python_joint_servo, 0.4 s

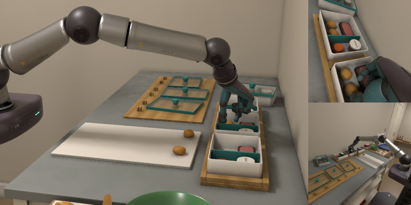R joints 4 65 27 40 0 55 -39, 758 146 911, -12 0 -99, 71 69 -9, 18, tips 15 23 124, 15 70 126, 6 43 73, -10 41 65, -21 39 59. Torso joints 630. Base. Camera 792 -1044 1322, -21 93 -30, 98 22 0
arm.servo_j([0.071, 1.129, 0.464, 0.702, -0.007, 0.953, -0.682])
arm.gripper.move(0.018)
arm.move_thumb(0.015, 0.023, 0.124)
arm.move_index(0.015, 0.070, 0.126)
arm.move_middle(0.006, 0.043, 0.073)
arm.move_ring(-0.010, 0.041, 0.065)
arm.move_little(-0.021, 0.039, 0.059)
torso.move(0.630)
base.move(0.000, 0.000, 0.000)

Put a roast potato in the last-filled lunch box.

arm.servo_j([0.092, 1.042, 0.448, 0.761, 0.010, 0.951, -0.584])
arm.gripper.move(0.022)
arm.move_thumb(0.015, 0.020, 0.124)
arm.move_index(0.015, 0.073, 0.126)
arm.move_middle(0.006, 0.043, 0.074)
arm.move_ring(-0.010, 0.040, 0.066)
arm.move_little(-0.021, 0.039, 0.060)
